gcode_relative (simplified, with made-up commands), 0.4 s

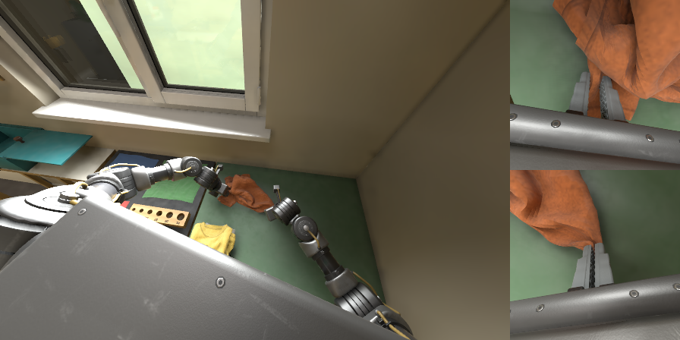R 455 66 56, 38 23 -90, 71 -70 12, 3. L 461 332 16, 26 -13 -96, -14 -99 9, 15. Base. Head 22 53. Camera 118 28 787, 56 23 -80, 38 -93 0

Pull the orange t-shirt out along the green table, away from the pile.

T1 G91 G1 X0.0 Y0.0 Z0.0 A0.0 B0.0 C0.0 S5.6
T2 G91 G1 X-1.1 Y-2.1 Z-0.7 A-2.3 B0.2 C0.0 S8.0
